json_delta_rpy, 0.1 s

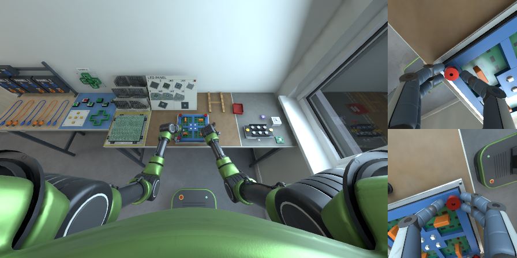R 547 -104 903, 0 0 -100, -97 25 0, 30, tips 0 -24 145, 12 23 146, -12 23 146. L 546 115 903, 0 0 -100, 75 -66 0, 31, tips 0 25 146, 12 -23 147, -12 -23 146. Base. Head 0 60. Camera 100 0 1815, 50 0 -87, 0 -100 0

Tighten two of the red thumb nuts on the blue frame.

{"right": {"position": {"x": 0.4, "y": 0.2, "z": 0.1}}}
